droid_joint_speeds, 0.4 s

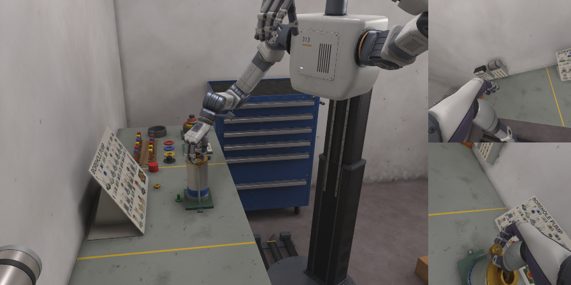R joints 7 37 -25 117 20 -71 30, 487 -217 1007, 0 1 -100, 99 12 0, 20, tips 15 29 124, 23 65 125, 6 64 125, -10 41 57, -21 40 52. L joints 117 45 -76 101 85 -98 55, 530 191 1496, 0 0 -100, -100 0 0, 96, tips 15 12 123, 21 -106 124, 4 -106 125, -13 -107 122, -28 -104 102. Torso joints 915. Base. Camera 1175 795 1589, -56 -74 -39, -80 61 -1

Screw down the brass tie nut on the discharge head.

[0.06, -0.76, 0.01, -0.15, -1.29, -1.01, 1.19, 0.95, -0.001, 0.003, 0.000, 0.000, 0.000, 0.000, 0.000, 0.000, 0.000, -0.002, 0.002, -0.001, -0.001, 0.004, -0.004, 0.00, -0.01, 0.00, 0.00, 0.00, 0.00, 0.01, 0.00, 0.000, 0.000, 0.000, 0.000, 0.000, 0.000, 0.000, 0.000, 0.000, 0.000, 0.000, 0.000, 0.000, 0.000, 0.000, 0.000, 0.000, 0.000, 0.000]
